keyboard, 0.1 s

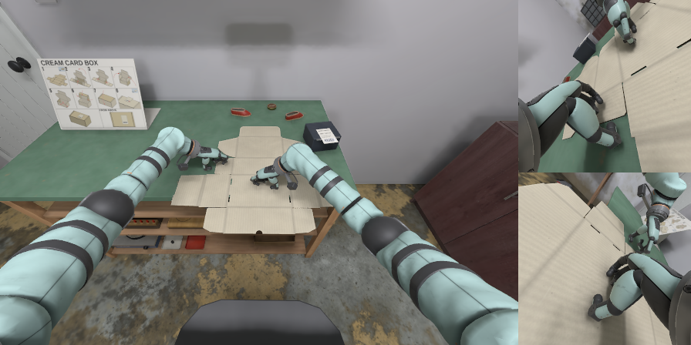R 20 570 413, 0 100 0, -96 0 27, 25, tips 13 13 90, 13 65 91, 5 37 63. L -167 562 506, 11 99 4, -91 12 -39, 26, tips 13 -13 90, 14 -66 92, 5 -37 62. Base. Head 1 44. Camera 1390, 0 76 65, 100 0 0

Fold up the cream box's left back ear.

L> f3
